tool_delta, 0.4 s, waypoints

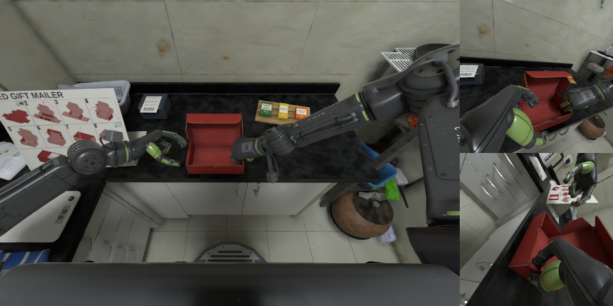R 45 564 363, 3 95 33, -100 0 9, 4, tips 14 33 124, 23 51 125, 6 53 125, -10 42 56, -22 42 51. L -159 447 312, 76 64 -7, -9 0 -100, 57, tips 15 -11 124, 24 -83 125, 6 -83 125, -10 -40 66, -21 -39 60. Base. Head 0 55. Camera 1413, 0 82 57, 100 0 0

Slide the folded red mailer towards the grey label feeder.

R499502502500500500496t502519494i498489495m499493497r499501499l501499501 L500500500500500500501t500500500i500500500m500500500r500500500l500500500 B500500500
